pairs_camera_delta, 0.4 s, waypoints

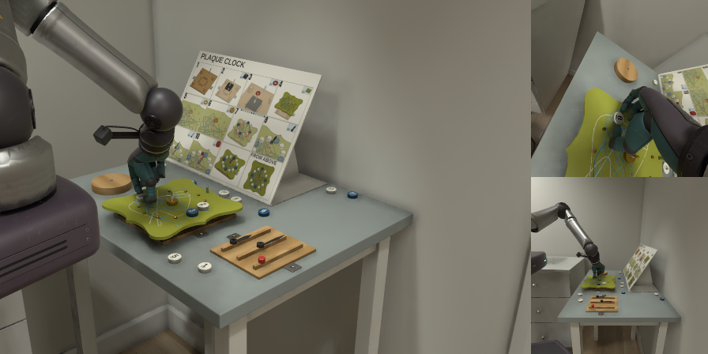R -247 47 1156, 3 94 33, -49 -27 83, 18, tips 16 24 106, 17 69 108, 7 44 64, -10 42 57, -22 41 51. Base. Camera 507, 2 -93 -37

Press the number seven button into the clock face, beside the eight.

position x=+0 y=-4 z=+0 rotation rx=+0.1 ry=+0.0 rz=+0.0 grip=+1 thumb thumb_x=+0 thumb_y=-1 thumb_z=+0 index index_x=-1 index_y=+2 index_z=+0 middle middle_x=+0 middle_y=-1 middle_z=+9 ring ring_x=+0 ring_y=-1 ring_z=+7 little little_x=+1 little_y=-2 little_z=+5 | base forward=+0 left=+0 turn_left=+0.0
